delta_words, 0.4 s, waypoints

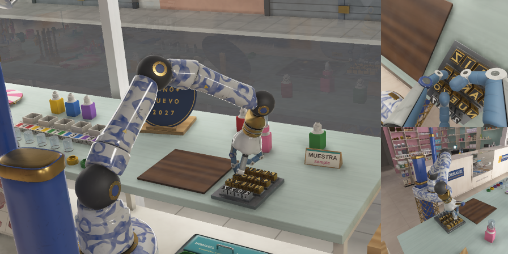R 68 890 1728, -31 92 22, 75 38 -53, 10, tips 0 0 147, 16 10 108, -17 10 109. Base. Camera 938, -3 39 92, 100 9 0

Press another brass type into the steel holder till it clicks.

R right 24 up 2 away 35 tipaway 0 open 1t500499501i500500500m500500500 B500500500
